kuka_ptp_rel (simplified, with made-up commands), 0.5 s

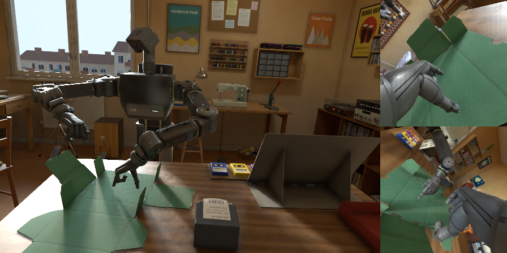R joints 81 53 -78 99 104 -49 -38, 565 -138 175, 22 15 -96, 26 94 20, 30, tips 13 10 91, 13 69 92, 5 37 62, -9 34 55, -18 33 51. L joints 74 28 -86 72 107 -56 -55, 568 41 27, 0 0 -100, -3 100 0, 54, tips 14 6 104, 14 -84 105, 5 -37 62, -8 -34 55, -18 -33 50. Torso joints 654. Base. Camera 1424 346 494, -96 -8 -25, -10 99 6

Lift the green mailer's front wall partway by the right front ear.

R: PTP_REL {A1 0.06, A2 -0.10, A3 -0.03, A4 -0.04, A5 -0.07, A6 -0.03, A7 0.11}
R: GRIP(30.1)
L: PTP_REL {A1 -0.37, A2 -3.24, A3 -2.79, A4 1.00, A5 -2.01, A6 3.98, A7 4.10}
L: GRIP(50.0)
L: SET_index({index_x -1.4, index_y 0.7, index_z -0.3})
